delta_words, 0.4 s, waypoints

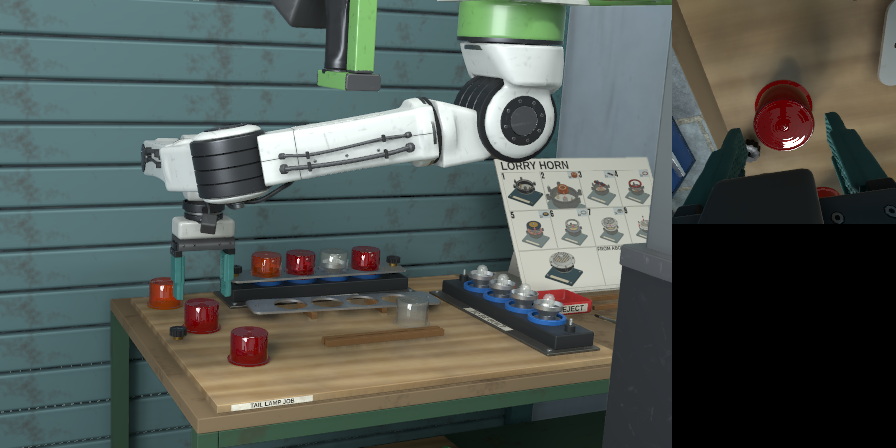R -205 432 1532, 0 100 0, 91 0 40, 71. Base. Camera 511, 1 20 98, 100 -5 0

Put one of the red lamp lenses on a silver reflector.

R left 1 down 33 tipaway 0 B500500500
